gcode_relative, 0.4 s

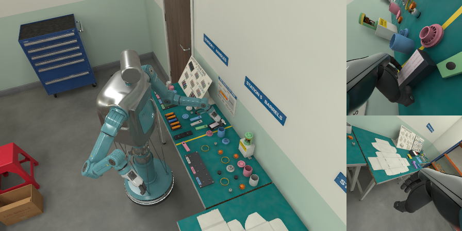R 287 -521 330, 1 0 -100, 91 -42 1, 38, tips 15 20 125, 21 73 125, 4 73 125. L 567 322 17, 20 31 -93, -84 54 0, 31, tips 14 -17 108, 15 -82 114, 6 -45 63. Base. Camera 740 -1075 1536, -26 65 -71, 95 30 -7

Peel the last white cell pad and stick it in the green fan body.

T2 G91 G1 X-0.1 Y0.0 Z0.5 A0.0 B0.0 C0.0 S38.5
T2 M100 (thumb) 0.3 4.6 3.7
T2 M100 (index) -0.3 -0.9 0.2
T2 M100 (middle) 0.0 1.4 8.7
